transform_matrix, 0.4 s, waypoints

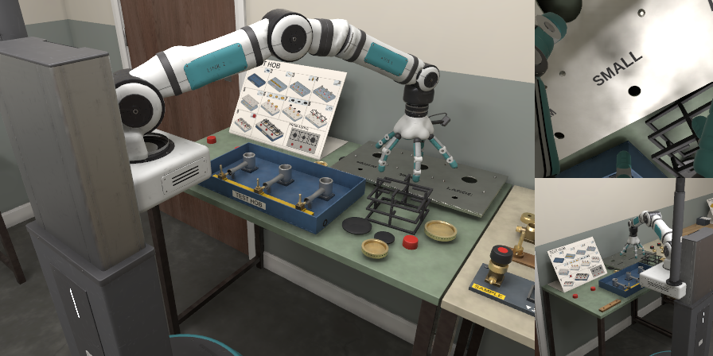R 687 -361 79, -1 0 -100, -100 0 1, 152, tips 0 -84 147, 113 -36 129, 49 68 147, -49 68 146, -113 -37 129. Base. Camera -418 -760 632, 68 57 -47, 63 -77 -3
matrix: 0.004 -1.000 -0.005 0.687 -1.000 -0.004 -0.001 -0.361 0.001 0.005 -1.000 0.079; gripper: 0.152; thumb: 0.000 -0.084 0.147; index: 0.113 -0.036 0.129; middle: 0.049 0.068 0.147; ring: -0.049 0.068 0.146; little: -0.113 -0.037 0.129
base: 0.000 0.000 0.000

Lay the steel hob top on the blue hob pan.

matrix: -0.005 -1.000 -0.007 0.688 -1.000 0.005 -0.001 -0.364 0.001 0.007 -1.000 0.040; ring: -0.049 0.068 0.147
